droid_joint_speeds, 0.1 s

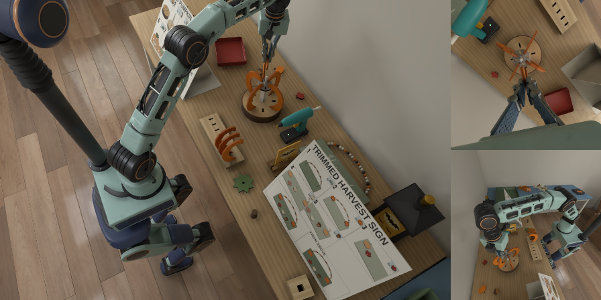R joints -25 44 -15 49 10 88 131, 618 201 240, 0 0 -100, -89 46 0, 5. Torso joints 285. Base. Camera 88 -495 1061, 22 43 -87, 89 -45 0

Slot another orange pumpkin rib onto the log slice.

[-0.02, 0.06, 0.01, 0.28, 0.02, -0.30, 0.00, 1.00, 0.001, 0.000, 0.000, 0.00]
